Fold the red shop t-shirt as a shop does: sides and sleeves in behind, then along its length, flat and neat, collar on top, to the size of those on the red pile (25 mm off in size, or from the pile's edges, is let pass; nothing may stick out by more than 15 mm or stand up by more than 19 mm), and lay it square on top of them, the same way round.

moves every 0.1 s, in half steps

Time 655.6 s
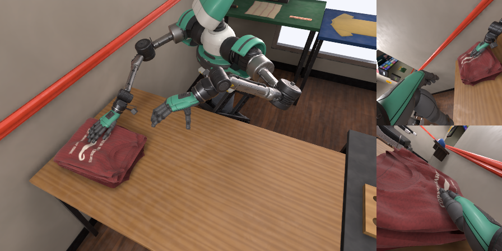C548 R401730448483597483432476431030t555604574i527643597m504653602r483645597l460623585e443675555 L488649390471592474595530499096t515512623i521394624m504394625r487393622l472396602e593652426

R506500506
R506500506
R504500507
R504500507
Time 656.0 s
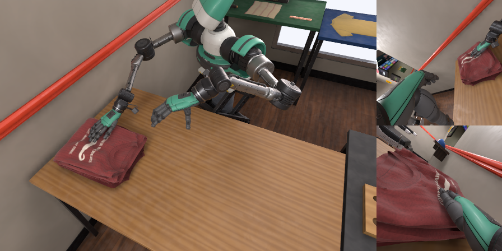C548 R402730449483597483432476431030t555604574i527643597m504653601r483645597l460623585e443675556 L488649390471592474595530499096t515512623i521394624m504394625r487393622l472396602e593652426

R506500506
R506500506
R506500506
R504500507
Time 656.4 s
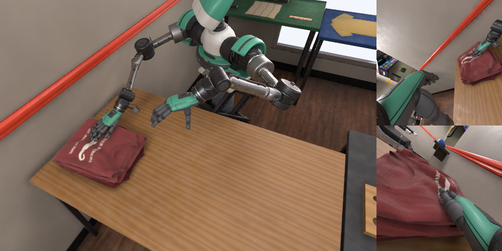C548 R403731450483597483432476431030t555604574i527643597m504653601r483645597l460623585e442675558 L488649390471592474595530499096t515512623i521394624m504394625r487393622l472396602e593652426

R503498505e496492505
R502498503
hold
hold
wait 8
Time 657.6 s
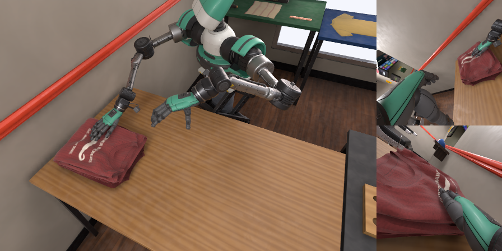C548 R403730451483597483432476431030t555604574i527643597m504653601r483645597l460623585e441674559 L488649390471592474595530499096t515512623i521394624m504394625r487393622l472396602e593652426

R500492500
R500482500
R500474500
R502472499
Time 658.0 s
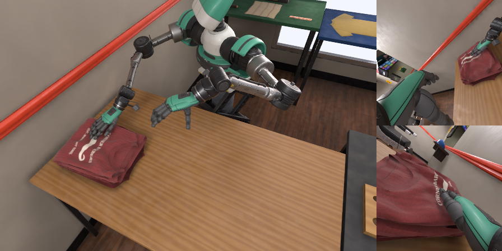C548 R403727451483597483432476431030t555604574i527643597m504653601r483645597l460623585e441673559 L488649390471592474595530499096t515512623i521394624m504394625r487393622l472396602e593652426

R501472497501502497500
R497472495
R494474492503500498500
R491478487503500498500
